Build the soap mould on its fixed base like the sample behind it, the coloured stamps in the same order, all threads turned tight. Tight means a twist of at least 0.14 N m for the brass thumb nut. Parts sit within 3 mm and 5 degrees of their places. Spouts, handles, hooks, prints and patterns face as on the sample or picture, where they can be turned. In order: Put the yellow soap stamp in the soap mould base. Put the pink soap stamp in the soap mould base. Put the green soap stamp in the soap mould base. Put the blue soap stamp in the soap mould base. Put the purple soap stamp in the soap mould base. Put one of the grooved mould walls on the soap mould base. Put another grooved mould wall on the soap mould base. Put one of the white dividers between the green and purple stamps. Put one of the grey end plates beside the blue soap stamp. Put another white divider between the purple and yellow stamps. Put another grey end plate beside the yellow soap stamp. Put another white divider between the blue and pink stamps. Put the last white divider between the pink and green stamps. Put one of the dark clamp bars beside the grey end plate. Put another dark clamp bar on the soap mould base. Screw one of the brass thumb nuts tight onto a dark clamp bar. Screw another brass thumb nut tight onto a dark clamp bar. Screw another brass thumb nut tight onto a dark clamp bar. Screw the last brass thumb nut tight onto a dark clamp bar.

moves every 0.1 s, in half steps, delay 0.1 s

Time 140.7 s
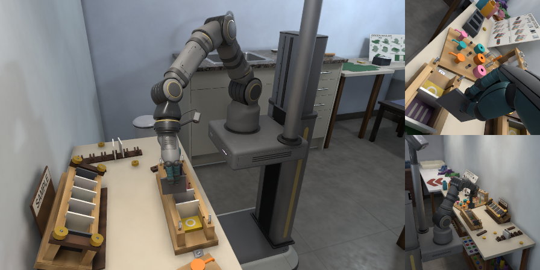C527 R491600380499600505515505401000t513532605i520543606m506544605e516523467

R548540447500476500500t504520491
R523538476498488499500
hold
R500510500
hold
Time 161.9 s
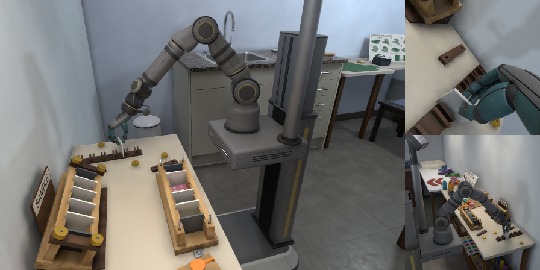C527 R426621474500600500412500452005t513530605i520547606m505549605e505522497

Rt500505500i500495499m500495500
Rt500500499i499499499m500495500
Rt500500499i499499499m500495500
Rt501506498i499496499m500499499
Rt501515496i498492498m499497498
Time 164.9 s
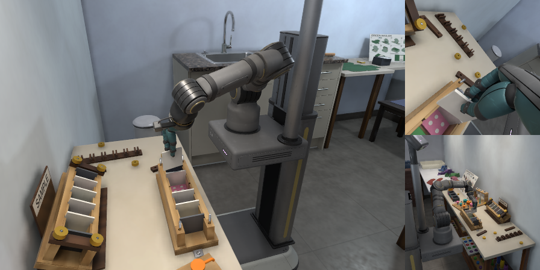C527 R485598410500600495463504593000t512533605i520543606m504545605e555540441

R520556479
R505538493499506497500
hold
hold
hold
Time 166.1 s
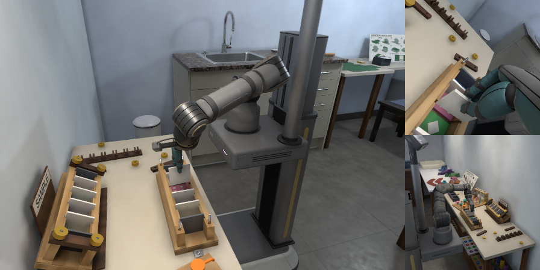C527 R488606407498600500479500598000t512533605i520543606m504545605e551547437

R499508502
R499512502
R499516502
R497514501
Ri496488495
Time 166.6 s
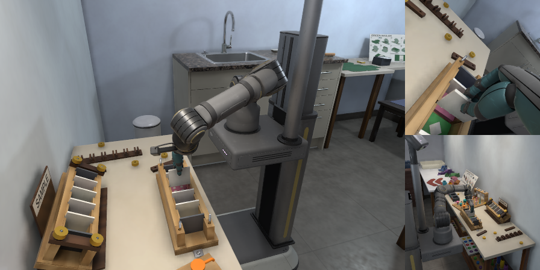C527 R488609407498600501481499598000t512533605i520543606m504545605e551549436

hold
hold
hold
hold
hold
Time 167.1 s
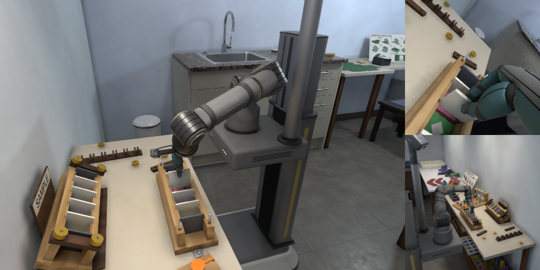C527 R488609407498600501481499598000t511533604i517544606m504545605e551549436

R499498504
hold
hold
hold
hold
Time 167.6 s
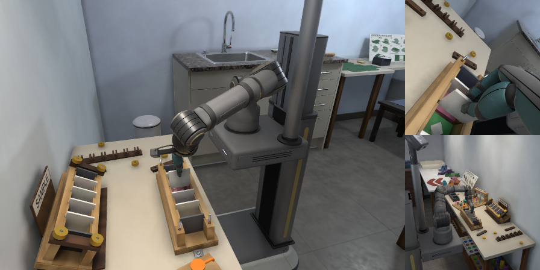C527 R488609407498600501481499598000t511533604i517544606m504545605e551549436

R499514502
R499528502
R499542502
R499544502
R499536502
R497526501
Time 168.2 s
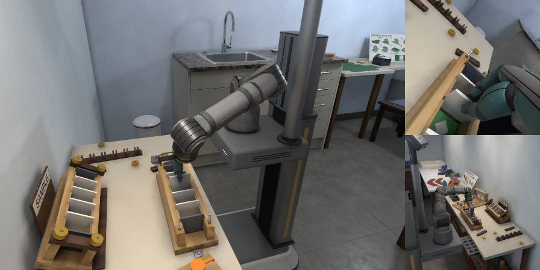C527 R488616407498600501481499598000t511533604i517544606m504545605e551551435

R499514502
Rt503519492m501490495
R499502502
hold
hold
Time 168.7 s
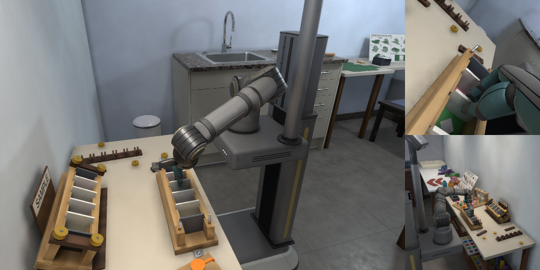C527 R488618407498600501481499598000t511533604i517544606m507545605e551552435

hold
Rt502515495i500490496m498493497
R497498501t501505499i500497499m499498499
Rt500499500i500501500m500501500
Rt500499500i499502500
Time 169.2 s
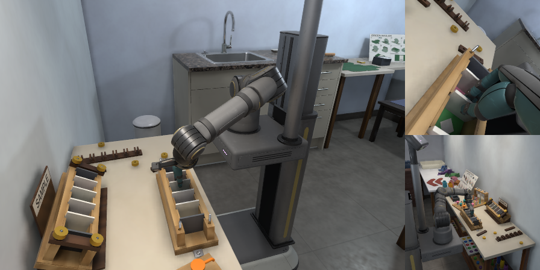C527 R488618407498600501481499598001t511531605i518544606m507545605e551552435

Rt500499500i500502500m501502500
Rt500498500i500502500m501503500
Rt501495499i500507500m500505500
Rt502493499i500508500m499506500
Rt502496500i501508500
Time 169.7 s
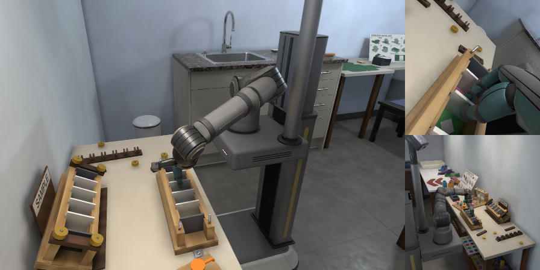C527 R488618407498600501481499598011t511527604i518550606m507551605e551552435

Ri501504500m499503500
Ri502502499m499501500
hold
Ri501500500m499500500
hold
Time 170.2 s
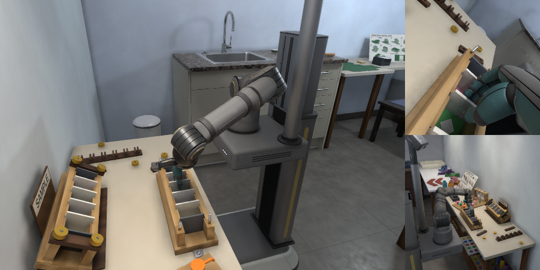C527 R488618407498600501481499598016t512525605i520554605m506554605e551552435

hold
R499480502t500499500i500501500m500502500
R498460506t500493500i500507500m500507500
R496438524500496500500t500490500i500510500m500510500e518468515
R491428550500490500500
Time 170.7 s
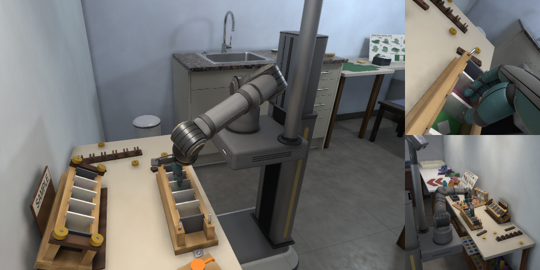C527 R487613408498600501480499598027t512520605i520559606m505559605e551550436

R485440584500480500500
R480462610501474498500
R478488628501470498500
R478504634501470498500
R478516634501468498500
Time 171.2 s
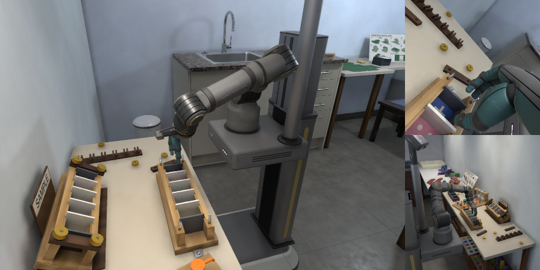C527 R484606429499600500464500593036t512515605i520564606m505564605e560536445

R477524632501468498500e524460540
R478538628501470498500e514468532
R478550622501472498500
R483570602500478500500
R486584576502482501500
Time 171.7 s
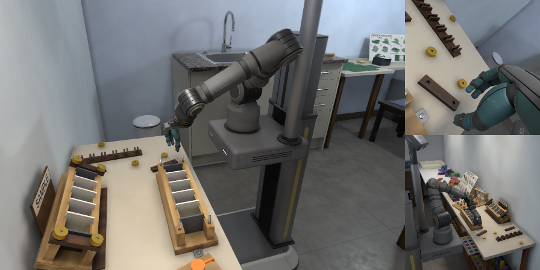C527 R479614455500600499445501584036t512515605i520564606m505564605e562529451

R493580544
R495566520
R497540508
hold
hold
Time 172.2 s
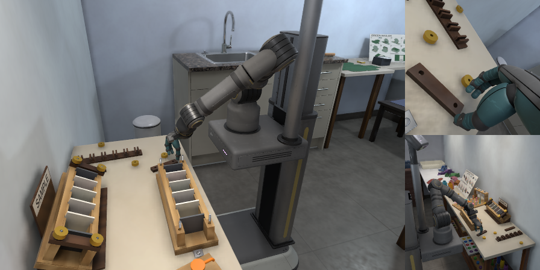C527 R478627460500600501441499581036t512515605i520564606m505564605e558533447

R500500500498500499500
hold
hold
hold
R499514502t500508500i500494500m500495500
R497528501
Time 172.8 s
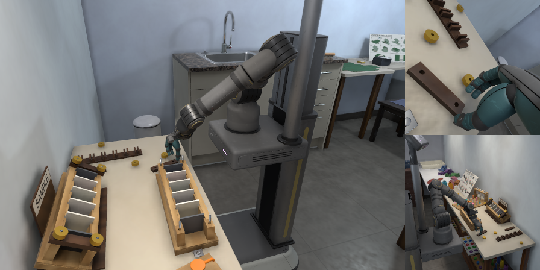C527 R479627460500600500441500581036t512515605i520564606m505564605e558533447

R497534501i500494500m500495500
R497530501t500506500i500494500m500495500
R499520502t500505500i500494500m500495500
Rt500505500i500494500m500495500
R499504502500500500500t500502499i500498499m500499500
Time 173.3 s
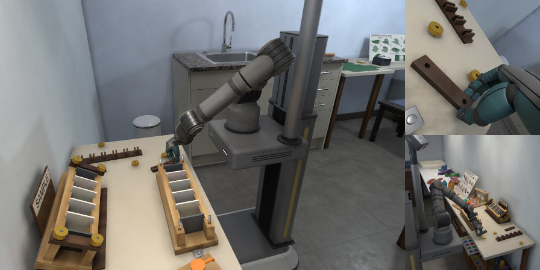C527 R478633460500600500441500581020t512523605i520556606m505556605e556536444

Rt501510497i499495498m500497499
Rt502518494i499492497m500494497
Rt503523492i498489497m499491496
hold
hold
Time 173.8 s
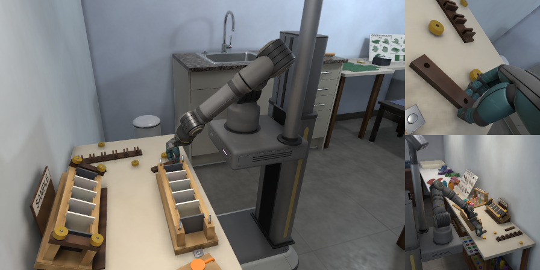C527 R478633460500600500441500581017t512525604i520555606m505555605e556536444

Rt504520493
hold
hold
Ri499488496
hold
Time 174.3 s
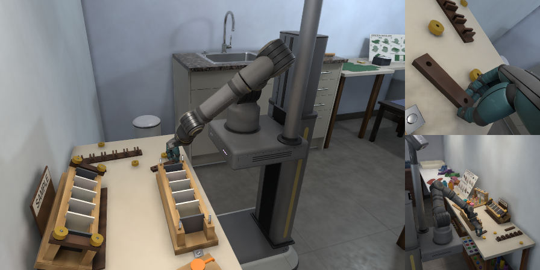C527 R478633460500600500441500581017t513525605i520555606m505555605e556536444

Rt502520493
hold
hold
hold
R498482499
R501462498500502500500
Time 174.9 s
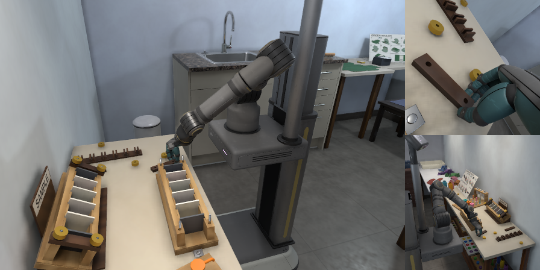C527 R478633460500600500441500581017t513525605i520555606m505555605e556536444

R505434487500506500500
R512412477500512500500
R521400459500518500500
R528398444500524500500
R535404430500530500500
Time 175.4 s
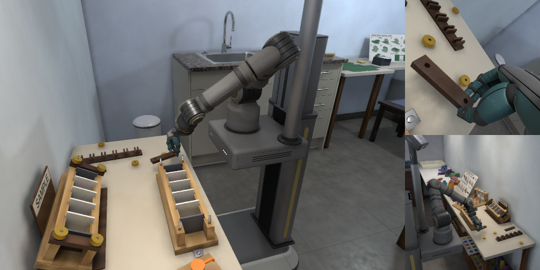C527 R481617456500600500447500585017t513525605i520555606m505555605e564530451

R538414422500532500500
R538442422500532500500
R535474432501528498500
R522508455499520497500
R510528478
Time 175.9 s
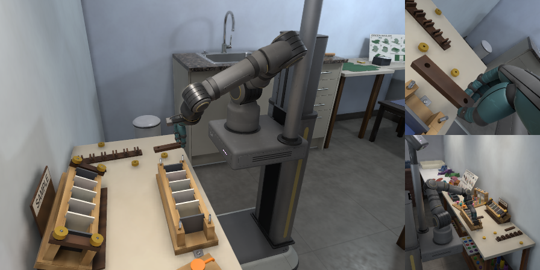C527 R489604440499600500467500594017t513525605i520555606m505555605e566532450

R502528494
hold
hold
R499500502500500500500
hold
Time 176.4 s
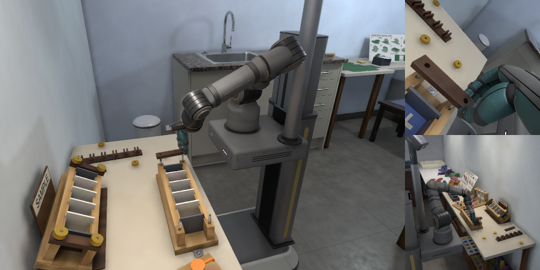C527 R490608439500600500469500595017t513525605i520555606m505555605e565534448

hold
R497504501501502504500
R497510501499504508500
R497514501
R499514502
R499514502
R499514502
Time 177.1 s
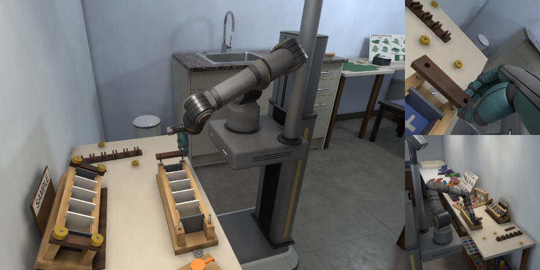C527 R490611439496600500471499596017t513525605i520555606m505555605e567535448

hold
R497506503
hold
hold
hold
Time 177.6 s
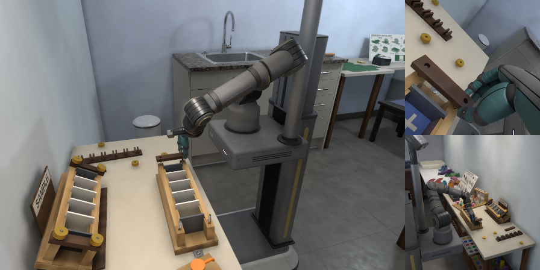C527 R489612439496600499471499596017t513525605i520555606m505555605e566536447

R499512502
R499524502
R499530502
R497526501
hold
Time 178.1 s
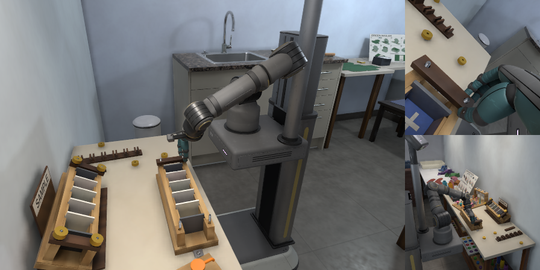C527 R490617439496600500471499596017t513525605i520555606m505555605e566538446

hold
R499502502
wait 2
R499500502t502510497i499494498m500496498
Rt499500500i500499500m500499500
R497498501t500499500i500501500m500501500
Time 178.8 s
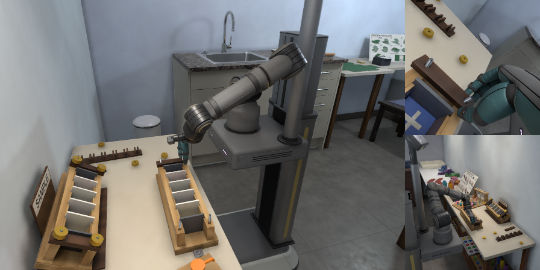C527 R490617439496600499471499596019t513523605i520555606m505555605e566538445

Rt500499500i500502500m500502500
Rt500499500i500502500m500503500
R499500502t500498500i500503500m500503500
Rt500494500i500505500m500506500
Rm500504501
Rt500496500m500502501
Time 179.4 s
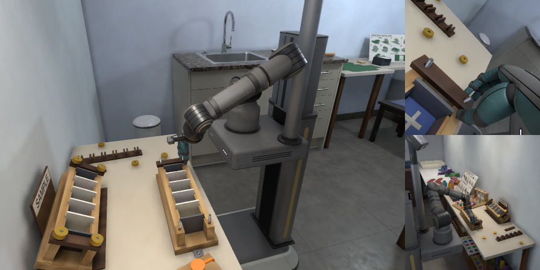C527 R490617439496600499471499596028t513520605i520560606m505561605e566538445

hold
R497490501t500497500i500502500m500502500
R497472501
R497444501
R499414502
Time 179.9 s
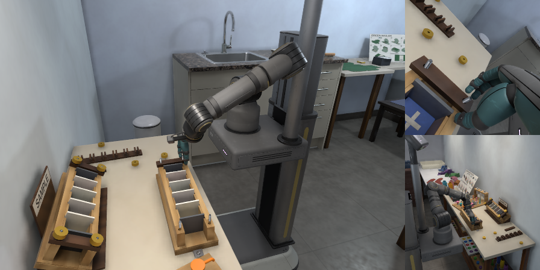C527 R489615439496600499471500596035t513515605i520563606m505564606e566536447

R477412505499498502500
R440438508498496506500
R400474514497494508500
R378500516497494509500
R371516518496494511500
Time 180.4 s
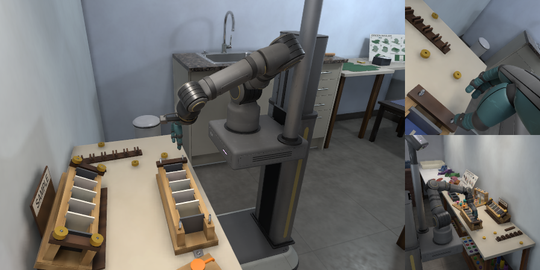C527 R479602440494600498469500595036t512515605i520563606m505564606e560533447

R371524518496492511500
R371528518494492511500
R371532518494492511500
R371536518493492513500
R373538517495492513500
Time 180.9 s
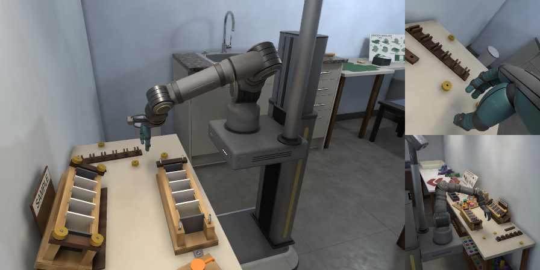C527 R453607443487599495465500593036t513515605i520563606m505564606e541539441

R373542517495492513500
R376548516496494511500
R382556516494494511500
R391564515495494509500
R411564513495494509500
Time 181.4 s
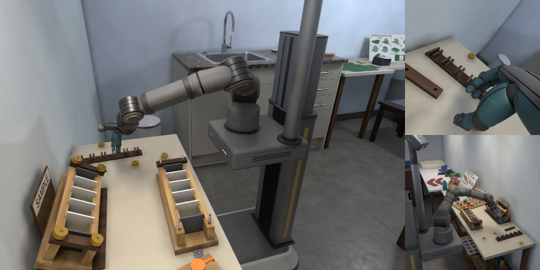C527 R427617446480598491460500592036t513515605i520563606m505564606e521550440

R439558510
R466544505
R487526502
hold
hold
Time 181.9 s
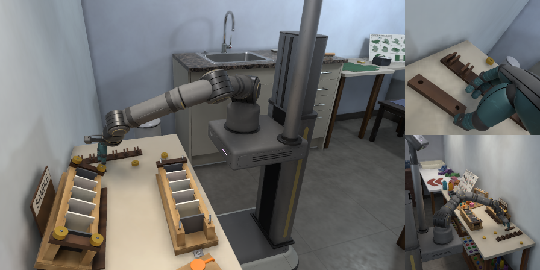C527 R416626447477597489458500591036t513515605i520563606m505564606e514557441

R499500502
hold
R499502502t500504500i500496500m500496500
R499514502t500506500i500494500m500494500
R499528502501500503500t500506500i500494500
R499534502t500506500i500493500m501494500
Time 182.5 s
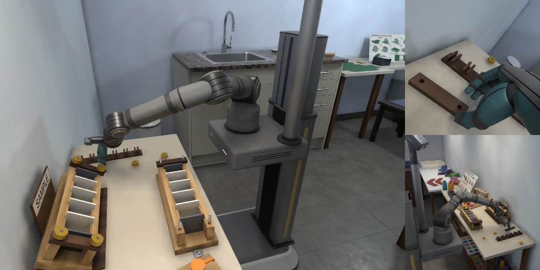C527 R416629447476597489458500591027t513519605i520559606m505559606e514558441

R500530500t500505500i500493500m501494500
R500520500t500505500i500493500m500494500
Rt500502500i500493500m500494500
R499504502t500506499i499496499m500498499
Rt501514495i499493497m500495497
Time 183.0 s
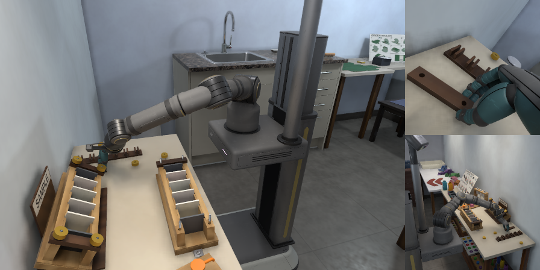C527 R416632447475596490458499591019t513521605i521553607m506553606e514560441

Rt502522492i498491496m499493496
Rt502522492i498490496m499492496
Rt502522492i498488496m499491496
Rt503521493
hold
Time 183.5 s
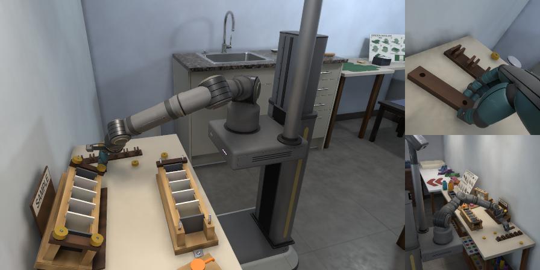C527 R416633447476596490458499591017t512524604i520553606m505554605e514560441

hold
Rt504521493
hold
hold
hold
Rt503521493
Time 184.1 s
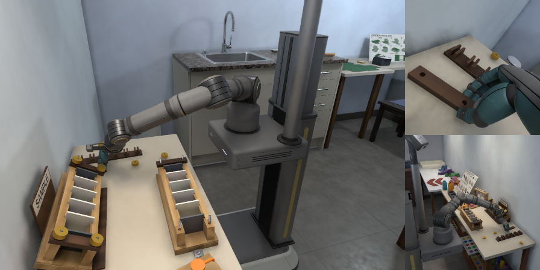C527 R416633447476596490458499591017t513523604i520553606m505553605e514560441

Ri498490497
hold
hold
hold
R499478502
R499454502
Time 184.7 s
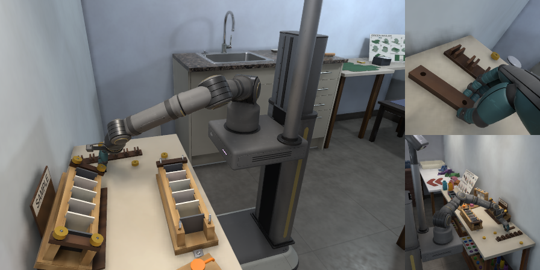C527 R416632447476596490458499591017t513524604i520553606m505554605e514560441

R499416502e513460505
R499388502e516448508
R499366502e517440512
R503358499501496498500e519436517
R517366481505478498500
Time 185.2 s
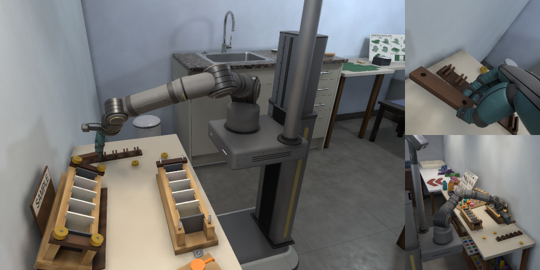C527 R416610447476596490458499591017t514524604i520554606m505553605e517549443

R536382458512458496500
R558408431519432494500
R575432414524414493500
R585454403524400492500
R592468397522394491500
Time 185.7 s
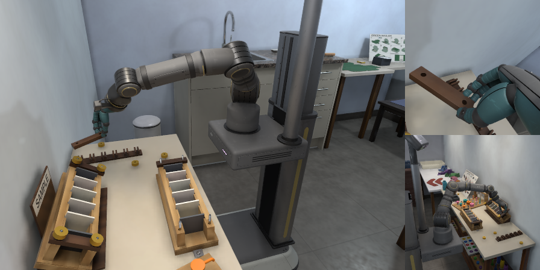C527 R428591433484598492421492561017t514524604i520554606m505553605e532534446

R593480393519390488500
R593486393515390486500
R593492393514388486500
R593496393510388484500
R593500393505388485500
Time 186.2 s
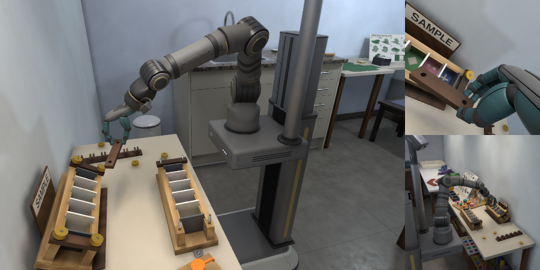C527 R449589411498600498401497485017t514524604i520554606m505553605e538520460

R591502392503388484500
R591506392500388483500
R591510392497390480500
R591518392493390478500
R590524394491392478500e433544468
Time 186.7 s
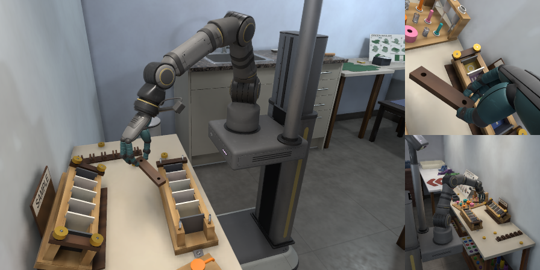C527 R469591388510599503443508419017t514524604i520554606m505553605e528519465

R588534395487392476500e428564451
R585542398485396476500
R577558406485404476500
R569568418485418478500
R547570444487442483500
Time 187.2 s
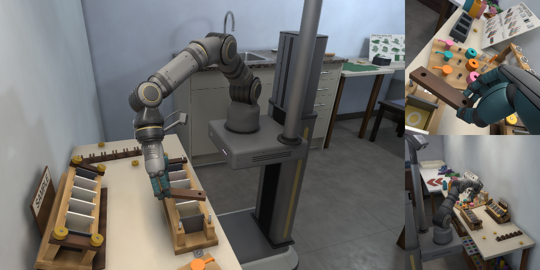C527 R487600367522597507512504401017t514524604i520554606m505553605e514536453

R528562468491466488500
R513540488
hold
R500506500499498497500
hold
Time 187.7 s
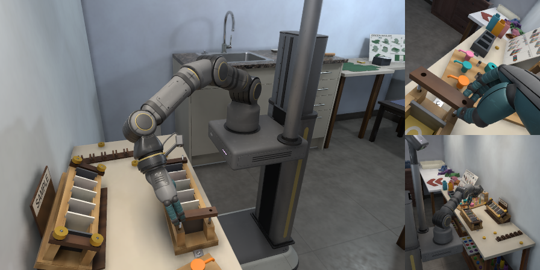C527 R491608363526596507527500404017t514524604i520554606m505553605e510546448

hold
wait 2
R499498504499498496500
R499500504501494492500
R497504503
R499508502
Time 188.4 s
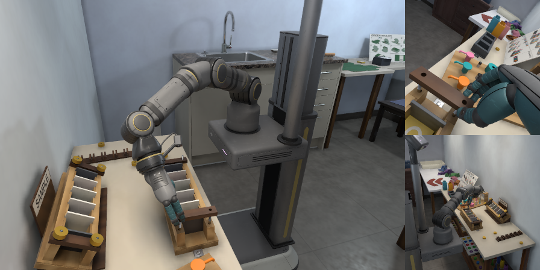C527 R491608363528596508529499404017t514524604i520554606m505553605e509549448

R499510502
R499510502
R499512502
R499514502
hold
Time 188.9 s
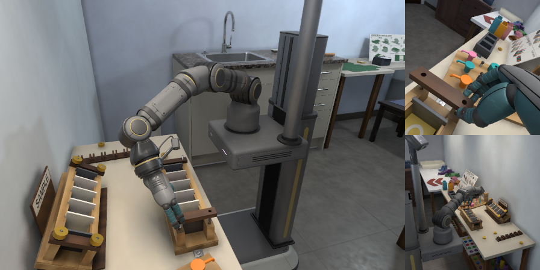C527 R491611363529595508530499405017t514524604i520554606m505553605e508550447

R499506502
hold
hold
hold
R499512502
R499524502
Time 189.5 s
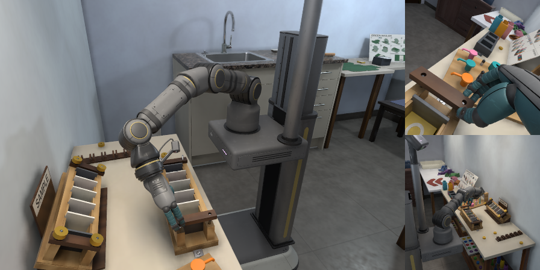C527 R491612363529595508530499405017t514524604i520554606m505553605e508551447

R499528502
R499524502
R499514502
hold
hold
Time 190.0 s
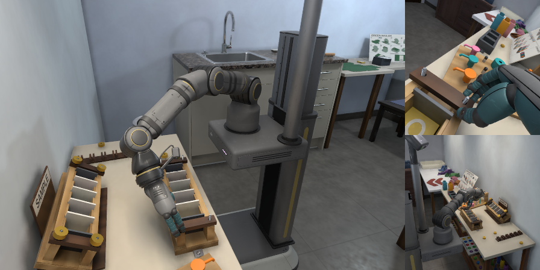C527 R491617363529595508530499405017t514524604i520554606m505553605e508553447

hold
Rt501511497i499495498m500495498
R499498502t499500500i500499500m500499500
Rt500499500i500501500m500501500
Rt500499500i500502500m500502500
Rt500499500i500502500m500503500
Rt500498500i500503500m500503500
